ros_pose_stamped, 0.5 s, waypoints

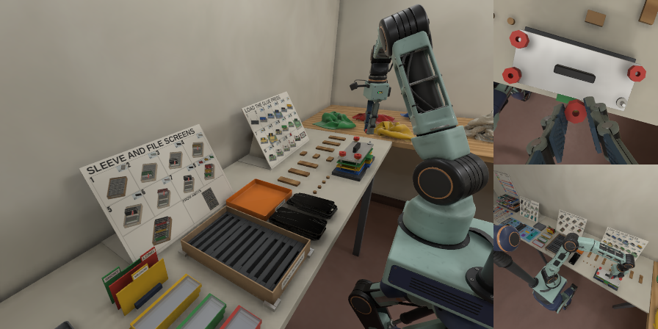R 299 -440 1003, 0 0 -100, 52 -85 0, 25. Base. Camera 81 680 1360, 55 -71 -44, -80 -59 -5
pose: {position: {x: 0.2989, y: -0.4403, z: 1.0034}, orientation: {x: -0.963, y: -0.270, z: -0.002, w: 0.000}}
gripper: {position: 0.0252}
base: {forward: 0.0000, left: 0.0000, turn_left: 0.000}

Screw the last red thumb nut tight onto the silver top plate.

pose: {position: {x: 0.3017, y: -0.5135, z: 0.9886}, orientation: {x: -0.760, y: -0.649, z: -0.004, w: -0.005}}
gripper: {position: 0.0195}
base: {forward: 0.0000, left: 0.0001, turn_left: 0.000}
